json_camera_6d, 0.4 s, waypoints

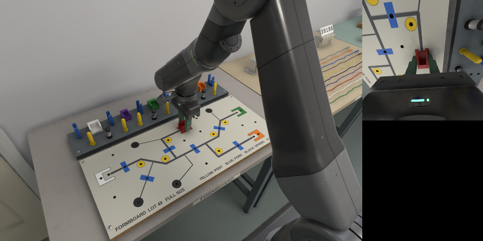R 13 14 813, -1 72 69, -55 -58 60, 28. Base. Camera 591, 2 -72 -69
{"arm": {"position": [0.013, 0.014, 0.813], "rotation": [-0.836, 0.372, -0.405, -0.549, -0.582, 0.600], "gripper": 0.028}, "base": [0.000, 0.000, 0.000]}

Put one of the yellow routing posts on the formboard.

{"arm": {"position": [0.012, 0.011, 0.811], "rotation": [-0.836, 0.370, -0.406, -0.549, -0.581, 0.601], "gripper": 0.042}, "base": [0.000, 0.000, 0.000]}
